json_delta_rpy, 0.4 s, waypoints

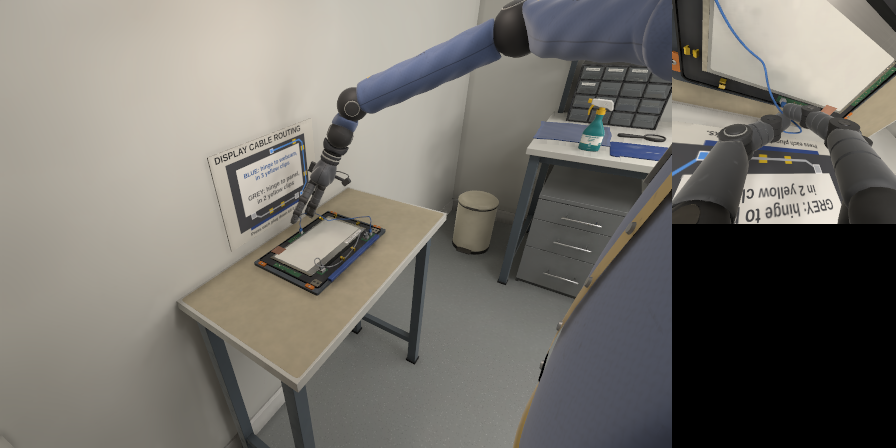R 933 -295 919, 26 34 -90, -51 84 17, 32, tips 0 -2 177, 15 8 176, -15 97 175. Base. Camera 164 330 1468, 61 -59 -52, -72 -70 -5

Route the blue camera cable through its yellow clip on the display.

{"arm": {"position": {"x": 16.0, "y": -35.5, "z": 11.8}, "rotation": {"roll": 2.6, "pitch": -1.3, "yaw": -9.3}, "grip": 0.11, "thumb": {"thumb_x": 0.0, "thumb_y": 3.3, "thumb_z": -1.5}, "index": {"index_x": 0.0, "index_y": -1.2, "index_z": -0.1}}}
